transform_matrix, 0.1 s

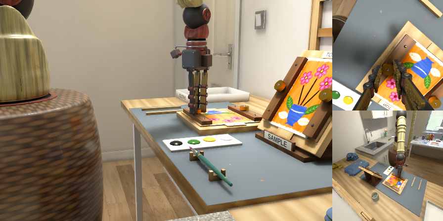R 576 104 72, 1 0 -100, 94 35 0, 28. Base. Camera -35 -666 270, 53 82 -21, 84 -54 -1
matrix: -0.352 0.936 0.006 0.576 0.936 0.352 -0.001 0.104 -0.003 0.005 -1.000 0.072; gripper: 0.028
base: 0.000 0.000 0.000

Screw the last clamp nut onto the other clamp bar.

matrix: -0.036 0.999 0.010 0.576 0.999 0.036 0.003 0.106 0.002 0.010 -1.000 0.072; gripper: 0.000
